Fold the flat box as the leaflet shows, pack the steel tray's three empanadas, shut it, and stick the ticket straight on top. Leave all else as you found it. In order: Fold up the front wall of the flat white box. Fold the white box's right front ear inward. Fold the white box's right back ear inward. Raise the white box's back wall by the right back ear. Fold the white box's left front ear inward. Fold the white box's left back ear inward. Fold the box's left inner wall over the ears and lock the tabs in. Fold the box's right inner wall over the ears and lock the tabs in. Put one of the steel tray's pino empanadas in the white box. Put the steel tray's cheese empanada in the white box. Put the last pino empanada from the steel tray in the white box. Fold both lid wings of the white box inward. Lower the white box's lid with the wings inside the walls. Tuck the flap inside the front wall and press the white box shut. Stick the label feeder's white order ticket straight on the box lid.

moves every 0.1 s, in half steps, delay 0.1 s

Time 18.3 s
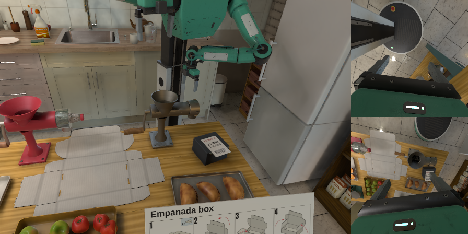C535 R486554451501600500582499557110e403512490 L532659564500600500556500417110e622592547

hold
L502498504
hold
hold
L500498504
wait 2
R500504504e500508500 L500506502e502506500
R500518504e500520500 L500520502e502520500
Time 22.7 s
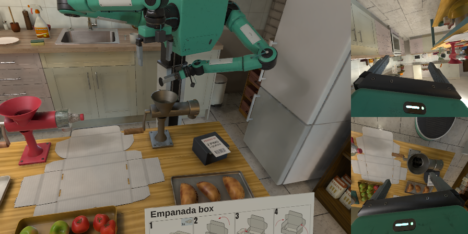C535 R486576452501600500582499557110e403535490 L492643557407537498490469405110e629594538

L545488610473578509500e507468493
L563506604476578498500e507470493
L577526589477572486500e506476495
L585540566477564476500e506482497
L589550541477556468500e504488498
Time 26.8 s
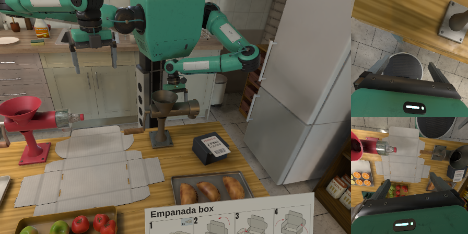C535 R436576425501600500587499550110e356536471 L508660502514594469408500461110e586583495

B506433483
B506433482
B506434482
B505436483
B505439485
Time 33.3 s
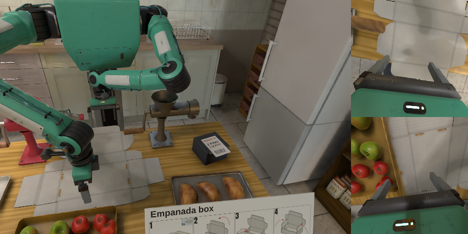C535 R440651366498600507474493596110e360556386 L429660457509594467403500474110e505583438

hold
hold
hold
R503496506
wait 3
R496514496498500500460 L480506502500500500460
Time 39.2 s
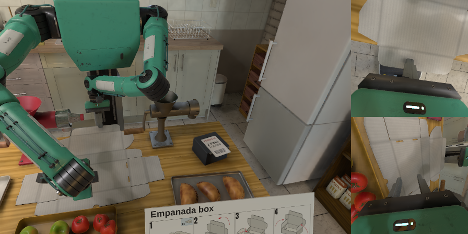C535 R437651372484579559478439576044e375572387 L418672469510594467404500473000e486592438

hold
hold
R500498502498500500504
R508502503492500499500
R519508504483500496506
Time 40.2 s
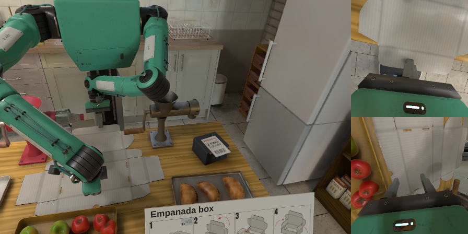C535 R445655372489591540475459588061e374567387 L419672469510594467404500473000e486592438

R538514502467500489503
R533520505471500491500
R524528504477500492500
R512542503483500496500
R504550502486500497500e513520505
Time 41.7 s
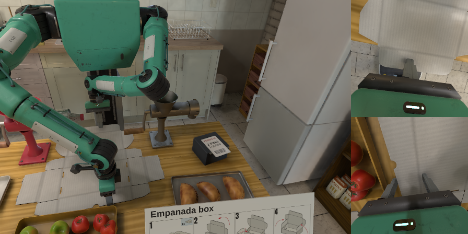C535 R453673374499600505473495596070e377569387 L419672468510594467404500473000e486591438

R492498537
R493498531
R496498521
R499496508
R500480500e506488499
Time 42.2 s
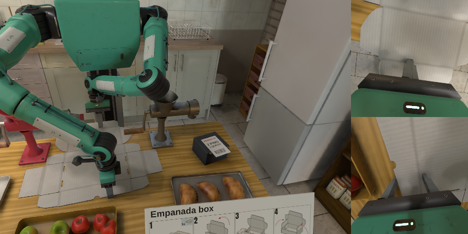C535 R452673381499600505473495596070e375568387 L419672469510594467404500473000e486592438

R499464494502500502497
R495462492506500503500
R487472493513500505495
R481472488521500506500
R474472485529500507495
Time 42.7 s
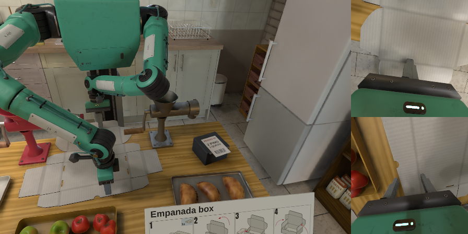C535 R450667380497599510473489596062e374564386 L419672469510594467404500473000e486591438

R470470483531500509500
R468468485533500511495
R468464485533500511500
R470464485533500511494
R470466485531500511500e519512504
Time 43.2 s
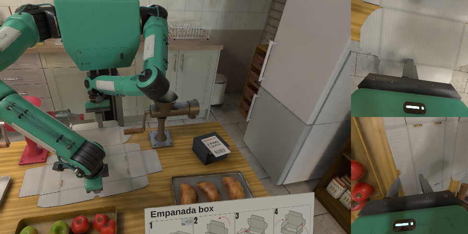C535 R443659375490592538475461589052e371568386 L419672469510594467404500473000e486591438

R473468487529500509500e521512504
R479474490523500508500e521512504
R485480493517500504500
R494488499508500503500
hold
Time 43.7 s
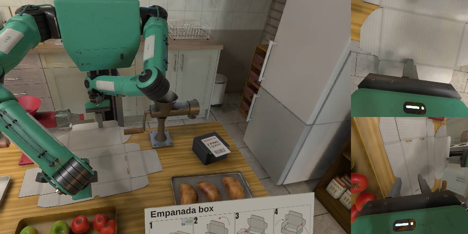C535 R436652371484580558478440577046e374570387 L419672469510594467404500473000e486592438

hold
R500498502
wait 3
R500500502
hold
hold
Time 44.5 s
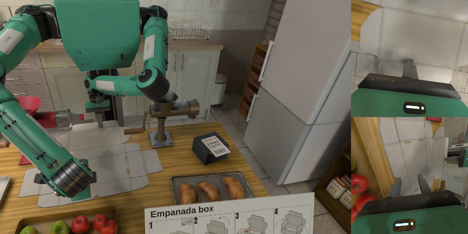C535 R436652371483579559478439576046e375571387 L419672469510594467404500473000e486591438

hold
L500504502e511510505
L500508502e517518508
L500510504e519524510
L500508502e519524510
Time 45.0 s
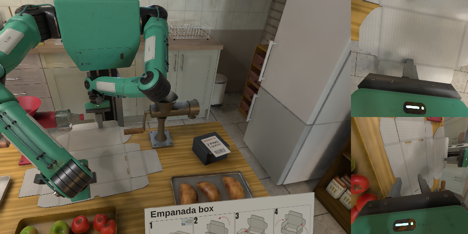C535 R436652371483579559478439576046e375571387 L418673469510594467404500473000e487594439

L500508502e519524512
L500510502e517522512
Le513514507
hold
hold
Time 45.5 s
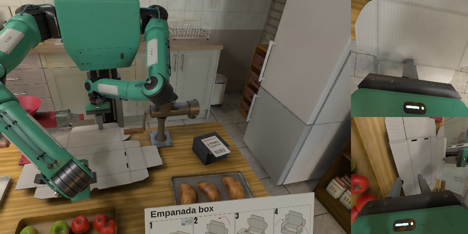C535 R436652371483579559478439576046e375571387 L418675469510594467404500473000e490600442

hold
hold
Le495480490
Le486470485
hold
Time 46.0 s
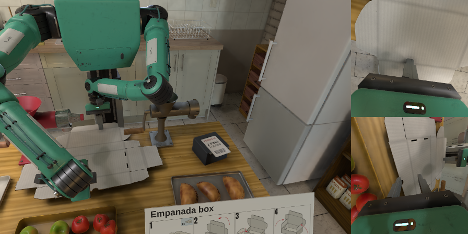C535 R436652371483579559478439576046e375571387 L418675469510594467404500473000e489599441

hold
hold
R500516502500498500500
R500538502502498500500
R500548504502498502500
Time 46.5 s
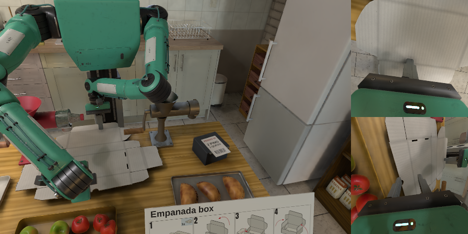C535 R436654371483579559478438576046e375571387 L418675469510594467404501473000e488596440

R501544506502498502500
R498534516
R494526523500498500486
R492522521e498506502
R494520519498500500488
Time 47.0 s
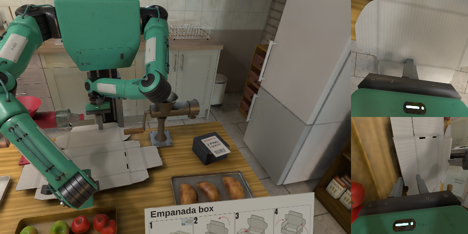C535 R435665373481578560477437574032e378579389 L418675469510594467404500473000e488596440

R499508514500500500500
R501498508500500500492
R502488504
R502482504500500500490
R500478504500500500490
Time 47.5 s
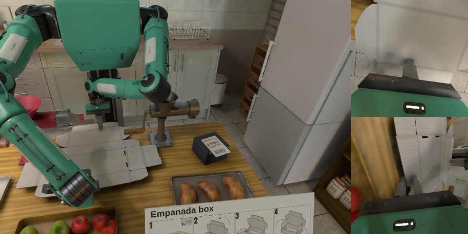C535 R435665375482578560477437575014e377579389 L418675469509594467404500473000e488596440

R499480508
R499480510500500500495
R497480514500500500494
R496482519500500498495
R496484521
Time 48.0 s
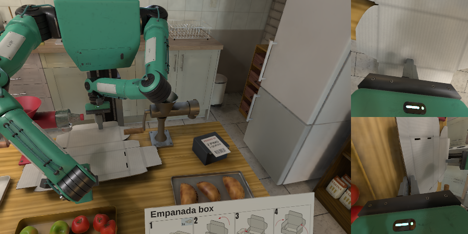C535 R434660376481577561478437574007e375576388 L418674469509594467404500473000e488596440

R498490516
R499496510498498500500
hold
hold
hold
L511486489506498503500e540494502
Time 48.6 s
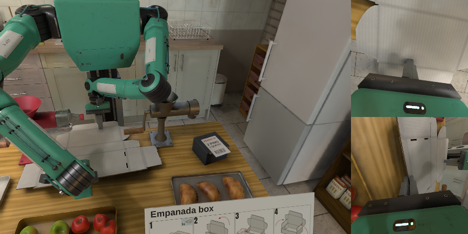C535 R434658378482578560477437574004e372574387 L418674469509594467404500473000e488596440

L522466476517496504510e579492508
L537444466523496506507
R502498502 L547428463523496508500
R503498494496500498500 L550422459523498508505
R504498483492500499500 L554424456521500508514
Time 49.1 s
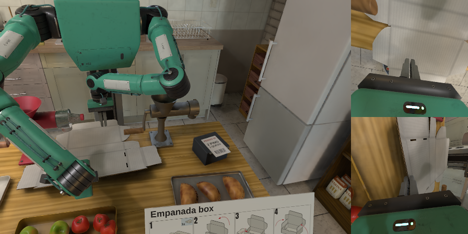C535 R434659378482577561477437574004e372574387 L426662461505599484404500471005e506590441

R506498477492500497500 L553438444519500506500
R508498477492500497500 L551454431515500505512
R508498479490500497500e516494500 L546474415510500503500e562454520
R508498477490500497500e516492500 L543488405506500501510e544464518
R506498477492500497500 L539498404504498502500e532480515
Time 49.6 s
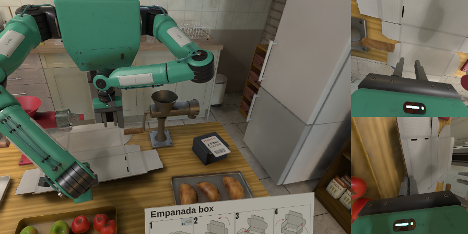C535 R436658372483581556476442578004e374573387 L440649442501600498404500471039e528575446

R506498479492498497490 L537508406502498502504e521492512
L539524408502500500500
L537538412
L536552418500500500500
R498500500496500498500 L534560422
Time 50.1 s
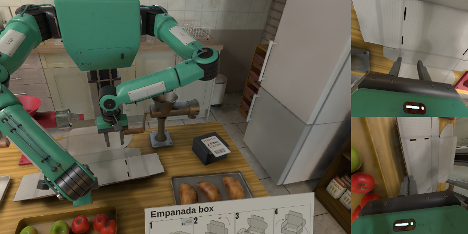C535 R437658369484583553475445579003e376573388 L450655417500600501404500471044e533573448

R498506502492500497500 L531560431
R498510504488500497500 L526554443
R499514508485500495500 L515544466
R499514508483500496500 L507534489
R499512508485500495500 L502526500
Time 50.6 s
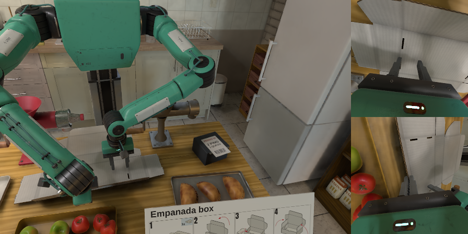C535 R436661369486587546475451584003e373572387 L456669402500600501404500471044e530581448

R499510508487500495500 L500520502
L498520502
R498504504 L498520502
L500514504
L500512504
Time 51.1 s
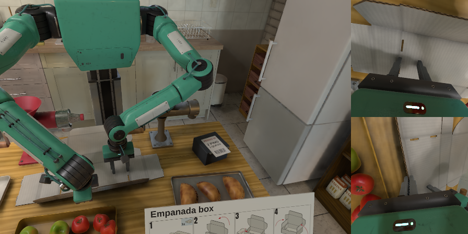C535 R436663370488591540474458587002e370571387 L456674402500600500404500471044e529584449

hold
hold
R499490506502498500512 L500516504
R495486513504498502526 L500520504
R490484523 L500524504
R487486529502500500508e482482498 L500528504
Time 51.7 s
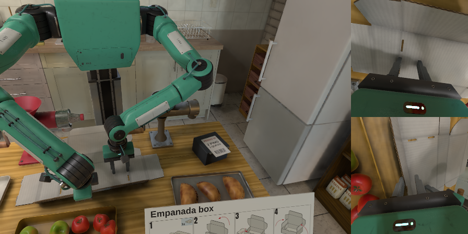C535 R435662372487590542473456586029e369570387 L456674402500600499404500471044e529584449

R486488536500500500500e476482498
R486492540496500498500e476486496
R486498540492500497500 Le490514497
R486504538488500497500
R487508531488500497500
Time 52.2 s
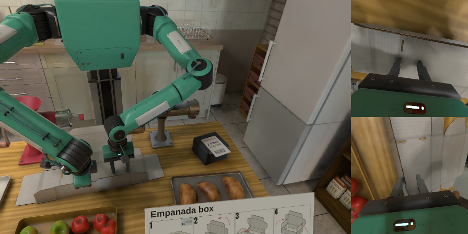C535 R433660380489592537473462588037e362565386 L456674402500600500404500471044e529584449

R490508523488500497493
R498506500485500495500
R504506479481498494479
R509512467473498493500
R510518463469500491494
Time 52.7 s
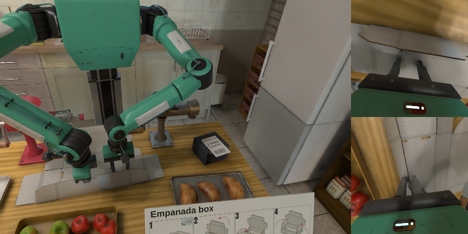C535 R432661380494597522471478593016e358562386 L456674402500600499404500471044e529584448

R509522469473500491500e504490500
R504522479479500494500
R501514492488500497500
hold
hold
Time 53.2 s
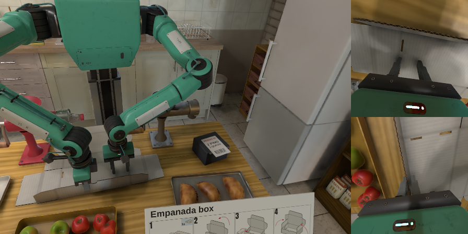C535 R434665375499600503470497595011e358560386 L456674402500600500404500471044e529584448

R500502500500500500489
hold
hold
hold
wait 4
R500506502500498500500 L502504504502500500476
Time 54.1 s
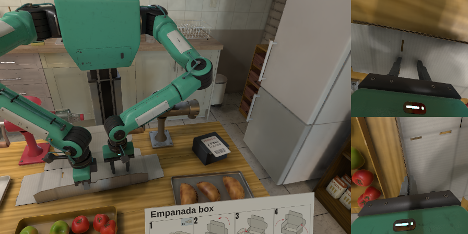C535 R434665375499600503471497596002e358560386 L456674402500600499404500471044e529584449

R500512502500496500500 L509482505502500500465
R500512502 L526464503500500504500
L544452502499500510493
L570458499500500516500
L588464497500500522495
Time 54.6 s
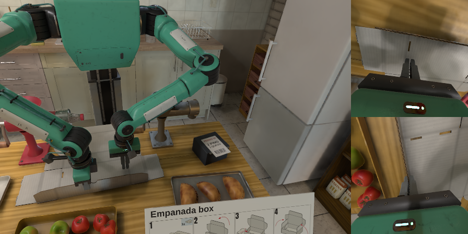C535 R434665375499600503471496596002e358560386 L463667402495600500404495471003e535580452

L594468495498498524500
L590470493498498522500
L572478481500500518500
L553488463501500512500
L528498439501500506500
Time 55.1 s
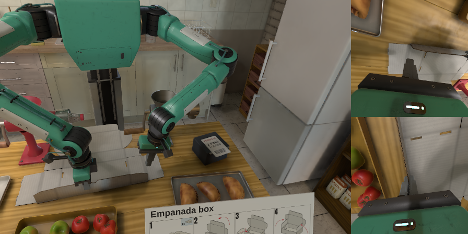C535 R434665375499600503471497595002e358560386 L485659398476597499407477471000e554578468

L512506424
L494518436
L478530460
L469536487e467516473
L469532507
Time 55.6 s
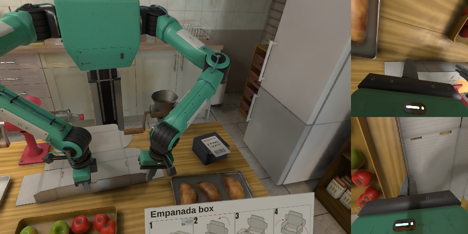C535 R434665375499600504470496595002e358560386 L485664384475597500408476470000e546582461

L473520533
L474510557
L464502564
L448502560
L431500537
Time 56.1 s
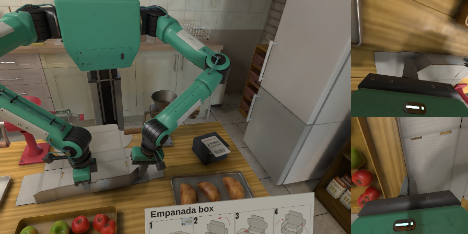C535 R434665375499600503470497595002e358560386 L476668395475597499408476470000e547583462

L421500512
L422500482
L435500458
L457498452
L478498458
